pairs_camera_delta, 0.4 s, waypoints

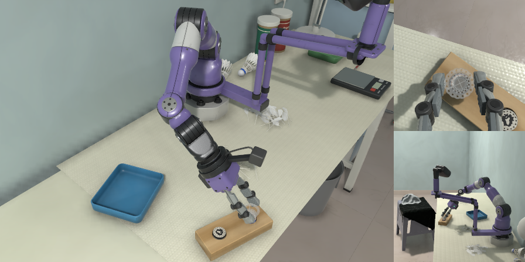R 107 155 692, 58 75 31, -35 57 -74, 34. Camera 1357, 1 -79 -62

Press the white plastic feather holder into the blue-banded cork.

position x=+0 y=+0 z=+0 rotation rx=-0.1 ry=+0.0 rz=+0.0 grip=+12
